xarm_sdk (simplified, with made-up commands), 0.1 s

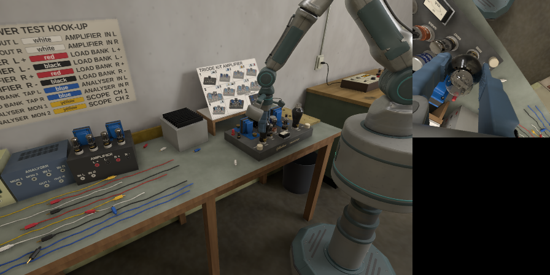R 462 184 127, 1 0 -100, -26 96 0, 58. Base. Camera 31 987 589, 62 -61 -49, -73 -69 -7
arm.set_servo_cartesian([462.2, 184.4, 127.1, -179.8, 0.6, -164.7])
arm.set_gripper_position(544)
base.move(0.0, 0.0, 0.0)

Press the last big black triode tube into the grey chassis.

arm.set_servo_cartesian([461.3, 183.5, 111.6, -179.7, 0.6, -164.7])
arm.set_gripper_position(455)
base.move(0.0, 0.1, 0.0)
